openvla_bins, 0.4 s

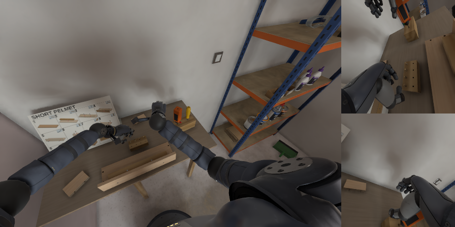R -81 0 733, -3 32 95, -6 -94 32, 58, tips 15 10 124, 21 83 125, 4 84 125, -12 84 122, -27 86 109. L -263 159 765, 0 70 72, -56 60 -58, 9, tips 17 -30 106, 18 -64 108, 6 -43 74, -10 -40 66, -21 -39 60. Base. Camera 1603, 0 -69 -72

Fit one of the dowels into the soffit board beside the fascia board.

128 128 128 128 128 128 155 128 128 128 128 128 128 128 128 128 128 128 128 128 128 128 128 137 148 127 138 138 25 128 128 128 128 128 128 128 128 128 128 128 128 128 128 128 128 128 128
